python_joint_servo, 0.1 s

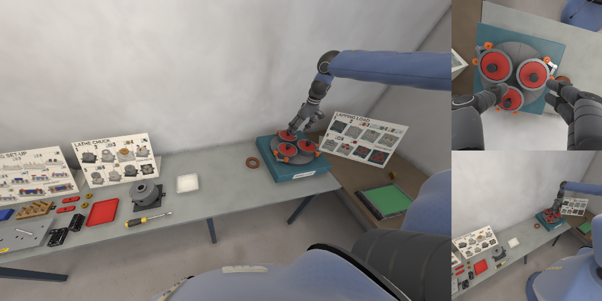R joints 114 66 -122 97 -79 8 19, 720 -588 301, 2 1 -100, -18 98 0, 71, tips 0 -47 177, 15 46 178, -15 46 178. Torso joints 844. Base. Head -12 46. Camera 135 -26 856, 68 -14 -72, -21 -98 0
arm.servo_j([1.994, 1.149, -2.121, 1.694, -1.373, 0.140, 0.337])
arm.gripper.move(0.071)
arm.move_thumb(0.000, -0.047, 0.177)
arm.move_index(0.015, 0.046, 0.178)
arm.move_middle(-0.015, 0.046, 0.178)
torso.move(0.844)
base.move(0.000, 0.000, 0.000)
head.move(-0.211, 0.803)

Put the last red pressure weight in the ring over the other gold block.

arm.servo_j([2.044, 1.165, -2.102, 1.667, -1.457, 0.164, 0.304])
head.move(-0.208, 0.804)
